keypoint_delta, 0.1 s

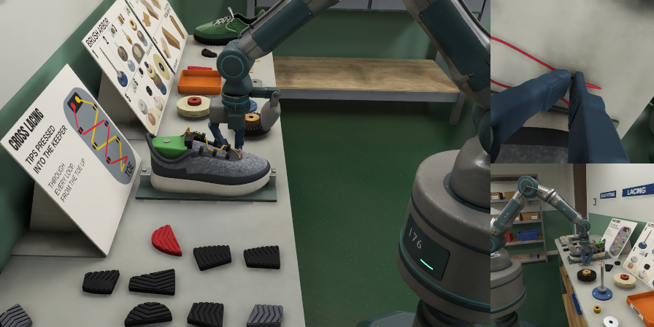R -12 638 1022, -1 100 1, 100 1 -1, 5. Base. Camera 1502, 1 54 84, 100 -2 0

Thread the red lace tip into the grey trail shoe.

R531501497496501500505501500
